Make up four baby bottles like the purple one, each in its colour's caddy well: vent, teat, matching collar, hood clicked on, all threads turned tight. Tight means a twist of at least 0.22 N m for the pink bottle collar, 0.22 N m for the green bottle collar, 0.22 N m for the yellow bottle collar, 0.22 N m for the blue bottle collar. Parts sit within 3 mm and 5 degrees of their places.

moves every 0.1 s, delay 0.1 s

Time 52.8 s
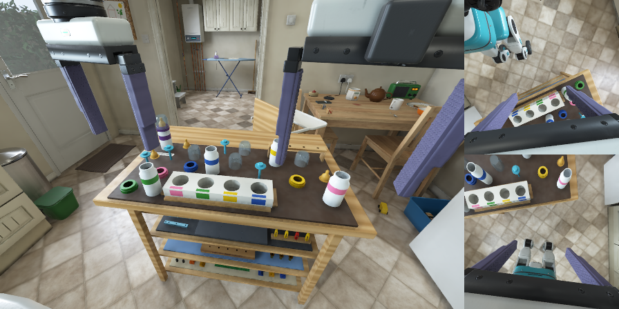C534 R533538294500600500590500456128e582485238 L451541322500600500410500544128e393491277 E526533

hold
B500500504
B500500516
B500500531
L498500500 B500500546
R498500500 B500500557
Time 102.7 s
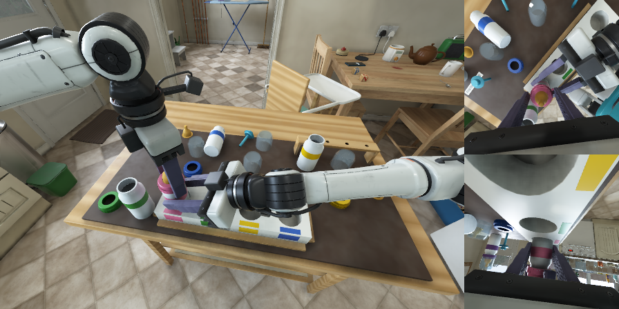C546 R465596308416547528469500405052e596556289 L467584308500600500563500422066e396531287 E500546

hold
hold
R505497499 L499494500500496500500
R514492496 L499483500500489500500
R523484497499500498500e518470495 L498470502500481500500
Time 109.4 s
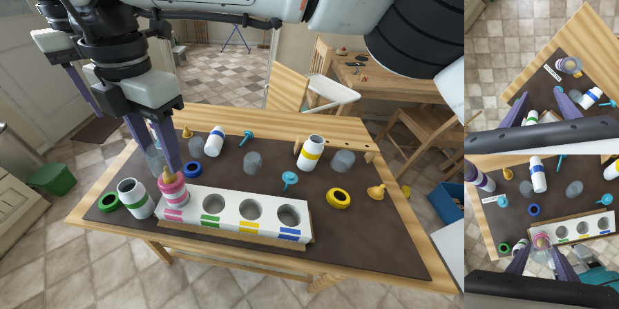C546 R467567308500600500586500450055e539504290 L426564351500600500575500567066e397514284 E500546

hold
hold
hold
R500513499e502502501
R499525498500499501500
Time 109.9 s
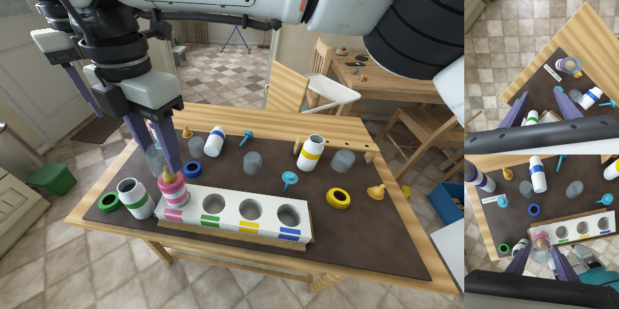C546 R467569308500600500586500449055e540504290 L426564351500600500575500567066e397514284 E500546

R499525499 L500500500
R500517500
R500509500
hold
R500500500
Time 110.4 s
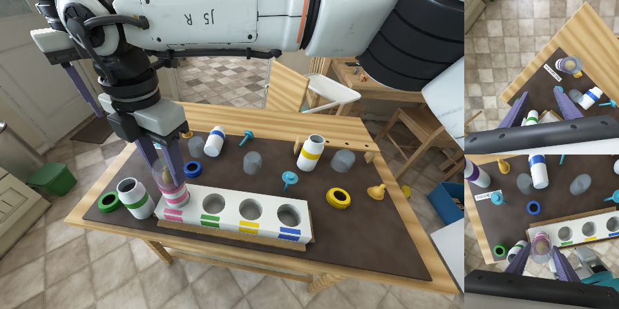C546 R467577307500600500587500450055e540507291 L426564351500600500575500567066e397514284 E500546

hold
R500501500
R500504500
R500508500
R500511500
R500513500
R500513500
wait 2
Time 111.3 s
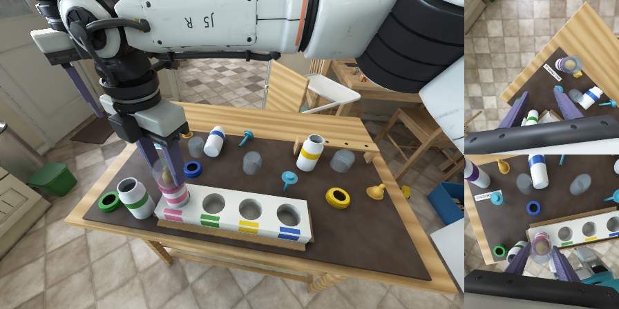C546 R467578308499600500587501450055e540508292 L426564351500600500575500567066e396514284 E500546

R500507500
R500501501500500500515
R500500501
hold
hold
R500498500 L501500498500498500500
